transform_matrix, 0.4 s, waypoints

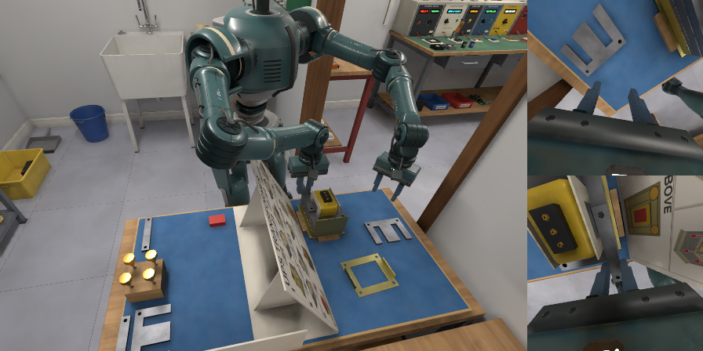R 341 -130 88, 0 0 -100, -60 -80 0, 19. L 541 17 104, 0 0 -100, -100 0 0, 50. Base. Camera 641 -699 693, -48 58 -66, 75 66 4
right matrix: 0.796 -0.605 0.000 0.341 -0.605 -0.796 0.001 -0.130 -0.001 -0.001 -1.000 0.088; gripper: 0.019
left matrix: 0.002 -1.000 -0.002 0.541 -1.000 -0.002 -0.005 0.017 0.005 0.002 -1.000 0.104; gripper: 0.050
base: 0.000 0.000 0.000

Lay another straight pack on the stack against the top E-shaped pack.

right matrix: 0.796 -0.605 0.002 0.341 -0.605 -0.796 0.000 -0.130 0.001 -0.001 -1.000 0.086; gripper: 0.029
left matrix: 0.002 -1.000 -0.002 0.541 -1.000 -0.002 -0.005 0.018 0.005 0.002 -1.000 0.104
